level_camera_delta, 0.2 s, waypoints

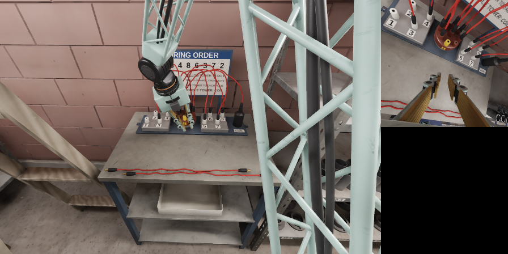R -19 459 631, 26 92 29, 93 -32 17, 26. Base. Head -12 37. Camera 612, 0 60 80, 100 0 0

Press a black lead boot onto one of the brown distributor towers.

R519506479487488491500 B500500500 E500500
